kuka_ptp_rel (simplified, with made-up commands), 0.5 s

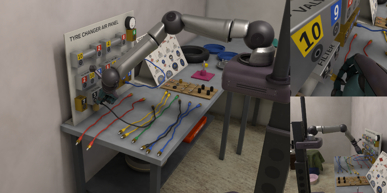R joints -8 87 45 58 80 -68 -8, 697 213 885, 48 20 -86, 9 -98 -17, 2, tips 19 34 107, 18 57 108, 6 45 63, -10 43 56, -22 42 51. Torso joints 845. Base. Camera -173 1310 1616, 44 -78 -45, -87 -50 1

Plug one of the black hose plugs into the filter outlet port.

PTP_REL {A1 -0.26, A2 0.28, A3 0.40, A4 -2.66, A5 0.71, A6 0.05, A7 -2.51}
GRIP(0.3)
